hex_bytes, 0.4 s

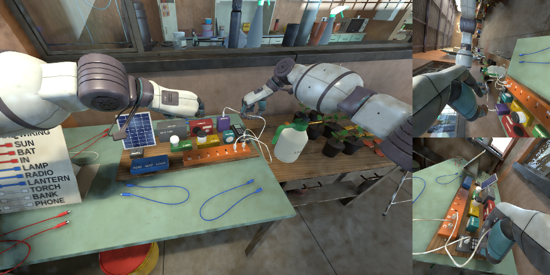R 218 427 630, 0 100 0, -100 0 7, 0, tips 24 48 133, 28 64 135, 9 56 80. L -50 269 421, 15 69 71, -99 13 8, 11, tips 22 -36 153, 24 -81 155, 9 -54 92. Base. Camera 575, 0 66 75, 100 0 0

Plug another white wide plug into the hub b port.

723703A357FA7F3842FEC800800800800800800800800800800800800800800800E74800800800800800800800800800800800800
